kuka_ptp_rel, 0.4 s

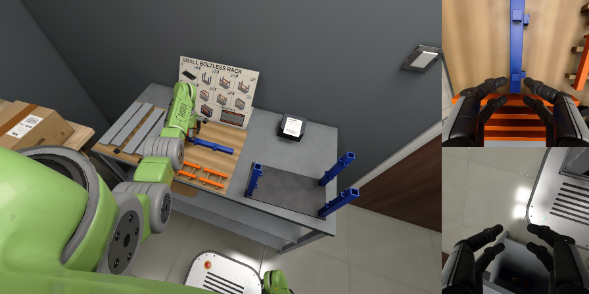R joints -20 -11 -7 51 151 45 95, 158 -220 517, -1 -21 -98, -31 93 -19, 40, tips 18 -28 147, 18 28 147, -18 28 147, -18 -28 147. L joints 17 30 31 29 145 109 128, 610 360 889, 0 0 -100, -100 0 0, 27, tips 18 21 147, 18 -22 147, -18 -21 147, -18 22 147. Torso joints 788. Base. Head 20 55. Camera 101 25 1624, 54 20 -82, 34 -94 0

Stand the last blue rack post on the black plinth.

R: GRIP(39.8)
L: PTP_REL {A1 0.06, A2 2.54, A3 -5.18, A4 -1.00, A5 2.43, A6 -5.05, A7 2.38}
L: GRIP(26.9)
